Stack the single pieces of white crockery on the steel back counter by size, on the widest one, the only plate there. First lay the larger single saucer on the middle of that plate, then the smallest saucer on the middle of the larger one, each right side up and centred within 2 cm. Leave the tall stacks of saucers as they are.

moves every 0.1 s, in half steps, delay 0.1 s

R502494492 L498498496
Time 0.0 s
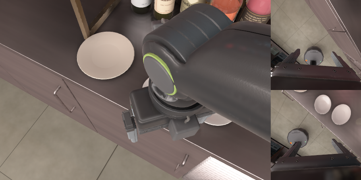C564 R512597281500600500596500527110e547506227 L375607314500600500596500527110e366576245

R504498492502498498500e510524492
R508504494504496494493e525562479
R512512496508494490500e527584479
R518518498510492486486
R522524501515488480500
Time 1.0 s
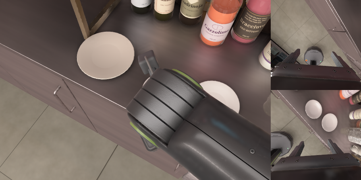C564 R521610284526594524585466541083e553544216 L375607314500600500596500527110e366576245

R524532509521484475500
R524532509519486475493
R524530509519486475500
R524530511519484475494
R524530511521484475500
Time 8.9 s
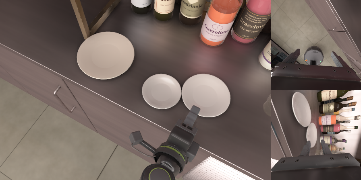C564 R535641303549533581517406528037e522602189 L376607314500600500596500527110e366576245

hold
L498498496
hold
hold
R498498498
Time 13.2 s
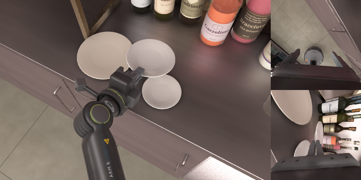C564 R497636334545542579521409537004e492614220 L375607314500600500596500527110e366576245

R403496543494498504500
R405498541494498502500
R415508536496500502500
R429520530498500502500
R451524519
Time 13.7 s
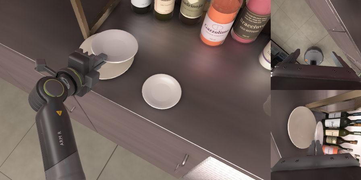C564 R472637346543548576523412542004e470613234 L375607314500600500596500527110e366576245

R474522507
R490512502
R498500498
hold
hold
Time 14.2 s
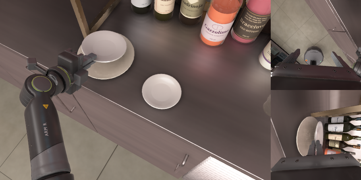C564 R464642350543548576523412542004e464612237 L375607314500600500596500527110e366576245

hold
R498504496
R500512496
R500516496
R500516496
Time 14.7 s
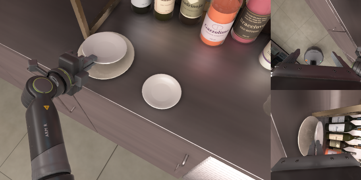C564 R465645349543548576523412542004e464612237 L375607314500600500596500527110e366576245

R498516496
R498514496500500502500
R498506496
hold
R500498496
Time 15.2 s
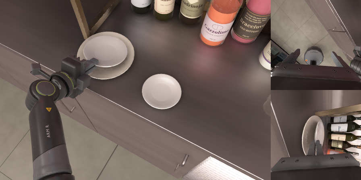C564 R465648349542548577524413542004e464612237 L375607314500600500596500527110e366576245

hold
R500498496500500500528
hold
hold
R498498498
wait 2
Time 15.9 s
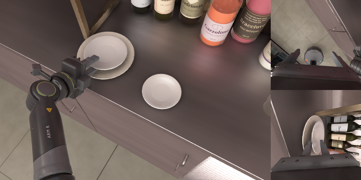C564 R465649349542549576524413542032e464612237 L375607314500600500596500527110e366576245

hold
R500496496494500502500
R500498496488502506500
R500500498482502512500
R498502498474500515500
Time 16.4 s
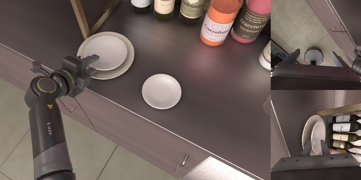C564 R465649349541557572528418549032e465611240 L375607314500600500596500527110e366576245

R498500496470500517500
R496500494470500517500
R496498494472500517500
R494496490474500515500
R487488476482500512500
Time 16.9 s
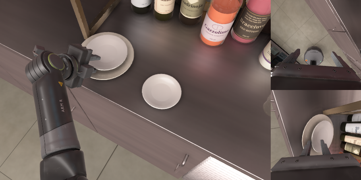C564 R464649348531578554539438568032e469607247 L375607314500600500596500527110e366576245

R479478461490500506500
R477474457
R483474466502500498500
R488484482
R496494494
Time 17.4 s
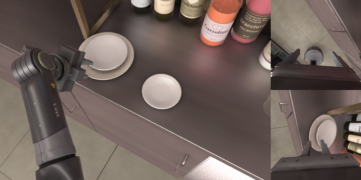C564 R460644340528582550540443572032e469608244 L375607314500600500596500527110e366576244

hold
hold
hold
hold
R508496488504500498500
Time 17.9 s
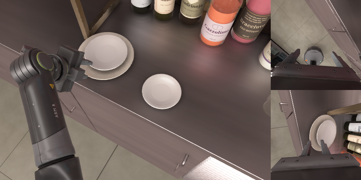C564 R460644340528582550540443572032e468609244 L375607314500600500596500527110e366576245

R523496479510500494500
R541494465514500492500
R557492454518500488500
R572492444524500487500
R578492438526500485500
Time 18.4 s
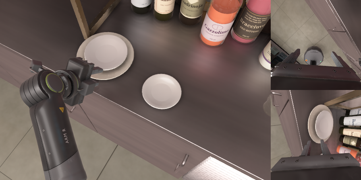C564 R470643332533573559536432564032e474613233 L375607314500600500596500527110e366576245

R582492434526500485500
R582490436528500485497
R580490436528500483500
R580492436526500483500
R572498444524500487500
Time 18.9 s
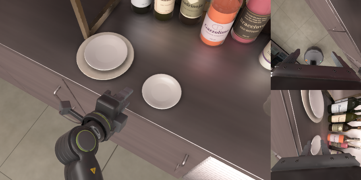C564 R493641315542550575525413544032e489617205 L375607314500600500596500527110e366576245

R561506458520500489500
R541516479512500492500
R520522497506500496500
R506514504
hold
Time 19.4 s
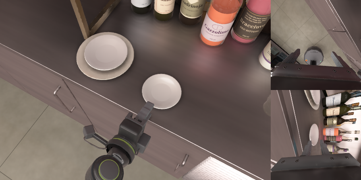C564 R506645309545537581518407532029e498615193 L375607314500600500596500527110e366576245

hold
hold
hold
hold
hold
R502506504
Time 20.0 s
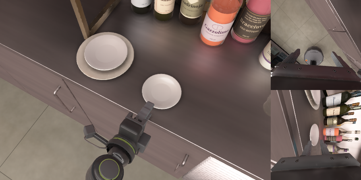C564 R506645309545537581518407532029e498615193 L375607314500600500596500527110e366576245

R506516512
R511522520498500500500
R513526524
R513520522
R511510520
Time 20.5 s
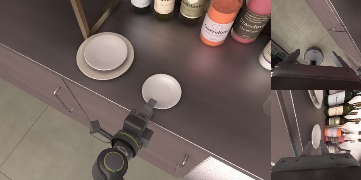C564 R508651314545537581518407533029e499615200 L375607314500600500596500527110e366576245

R510502518
R508502514
R504500506
hold
hold
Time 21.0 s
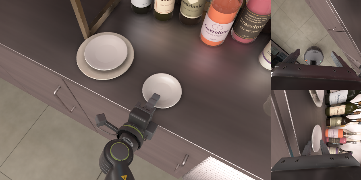C564 R511652318545538581518407533029e500614203 L375607314500600500596500527110e366576245

R500500500500500500471
hold
hold
hold
hold
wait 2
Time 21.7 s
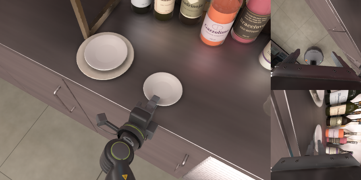C564 R511653319545538581518407533005e500614204 L375607314500600500596500527110e366576245

hold
hold
R498496496
hold
hold
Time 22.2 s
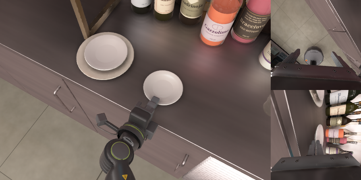C564 R511652318545538581518407533004e500614203 L375607314500600500596500527110e366576245

R496484500
R494468502
R486450506
R476438513500500500500
R457440531498500502500
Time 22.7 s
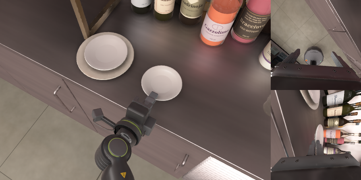C564 R508643320545538581519408534004e501614205 L375607314500600500596500527110e366576245

R441452544496500502500
R426470554494500504500
R420484558494500504500
R416490558494500504500
R418492558492500504500
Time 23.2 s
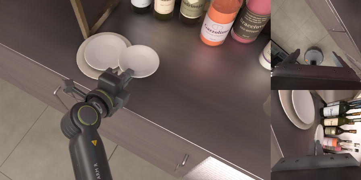C564 R491636334544544578521410539004e489616218 L375607314500600500596500527110e366576245

R418494558492500504500
R420496556494500506500
R431506548496500504500
R443518538496500502500
R461522525
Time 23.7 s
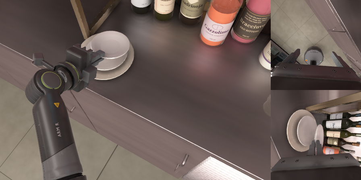C564 R470637349543551575525414544004e471612236 L375607314500600500596500527110e366576245

R480520511
R492510502
hold
hold
hold
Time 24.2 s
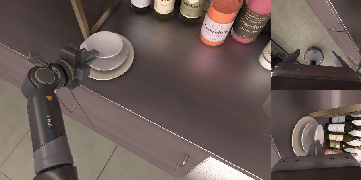C564 R466641352542552574525414545004e466610241 L375607314500600500596500527110e366576244

hold
R500506496
R500512496
R498516496
R498516496
R498516496502498500500
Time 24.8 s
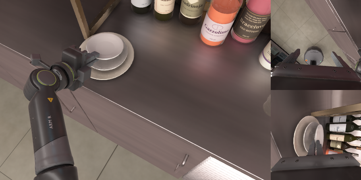C564 R466644352542552574525414545004e466610241 L375607314500600500596500527110e366576244

R498514496
R500508494
hold
hold
R498498498498500502500
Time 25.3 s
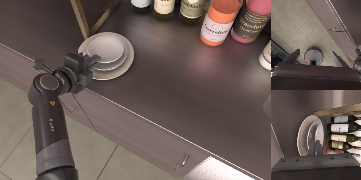C564 R466648352542551575525414544004e465610240 L375607314500600500596500527110e366576245

R498498498
hold
R498500496500500500513
hold
hold
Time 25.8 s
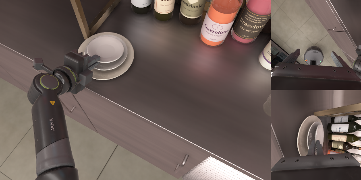C564 R466647352541551575525414544004e465610240 L375607314500600500596500527110e366576245

hold
R500496498
hold
hold
R498496498496500502500
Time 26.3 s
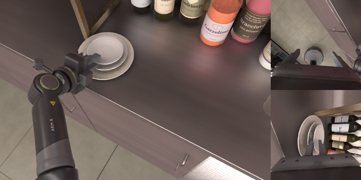C564 R466648351541552575525414545017e466610240 L375607314500600500596500527110e366576245

R498498498490500506500
R498498496482500510500
R498498494476500513500
R498498494474500515500
R496498494474500515500
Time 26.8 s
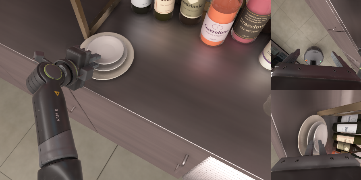C564 R466648351536566566532425558017e467609243 L375607314500600500596500527110e366576245

R496496492474500515500
R494494490474500515504
R489490478480500511500
R479482463488500506540
R475460453496500502540
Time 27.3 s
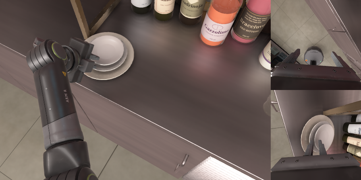C564 R464647348527583549540444572019e471604250 L375607314500600500596500527110e366576244

R471436449500500500540
R471428449502500498540
R473432453504502498540
R481448463502502498540
R489464476502500498527
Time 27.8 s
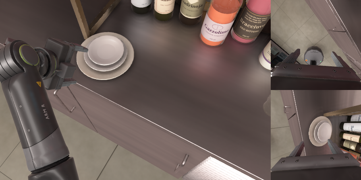C564 R457630334527582550540443572098e467609242 L375607314500600500596500527110e366576245

R492480488
hold
hold
hold
hold
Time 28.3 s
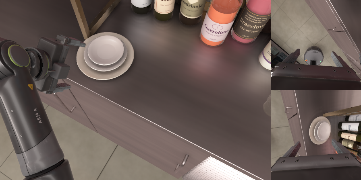C564 R456628333527582550540443572110e466610242 L375607314500600500596500527110e366576245

hold
hold
hold
hold
hold
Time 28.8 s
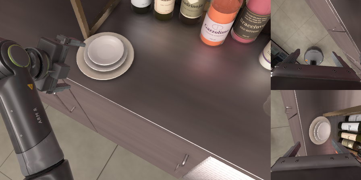C564 R456628333527582550540443572110e466610242 L375607314500600500596500527110e366576245

done
